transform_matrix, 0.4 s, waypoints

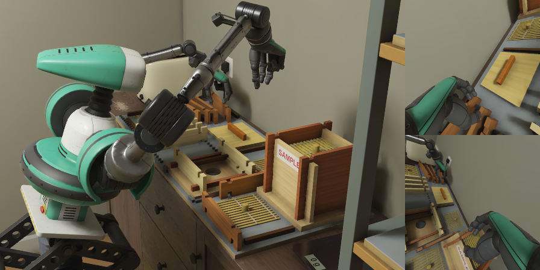R 497 -248 379, -1 0 -100, 82 57 0, 31, tips 15 24 124, 24 70 125, 6 69 125, -10 40 66, -21 39 59. L 656 307 113, 0 -1 -100, -88 47 0, 32, tips 14 -23 124, 24 -71 125, 7 -71 125, -10 -40 66, -21 -39 60. Base. Camera -234 -1419 842, 39 82 -41, 90 -43 0
right matrix: -0.571 0.821 -0.006 0.497 0.821 0.571 0.005 -0.248 0.007 -0.002 -1.000 0.379; gripper: 0.031; thumb: 0.015 0.024 0.124; index: 0.024 0.070 0.125; middle: 0.006 0.069 0.125; ring: -0.010 0.040 0.066; little: -0.021 0.039 0.059
left matrix: -0.468 -0.884 -0.004 0.656 -0.884 0.468 -0.006 0.307 0.008 0.000 -1.000 0.113; gripper: 0.032; thumb: 0.014 -0.023 0.124; index: 0.024 -0.071 0.125; middle: 0.007 -0.071 0.125; ring: -0.010 -0.040 0.066; little: -0.021 -0.039 0.060
base: 0.000 0.000 0.000

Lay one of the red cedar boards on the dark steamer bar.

right matrix: -0.571 0.821 -0.006 0.497 0.821 0.571 0.005 -0.248 0.007 -0.003 -1.000 0.379; ring: -0.010 0.040 0.065
left matrix: -0.145 -0.989 -0.002 0.717 -0.989 0.145 0.002 0.406 -0.002 0.002 -1.000 0.095; gripper: 0.033; thumb: 0.015 -0.023 0.124; index: 0.023 -0.071 0.125; ring: -0.010 -0.041 0.066
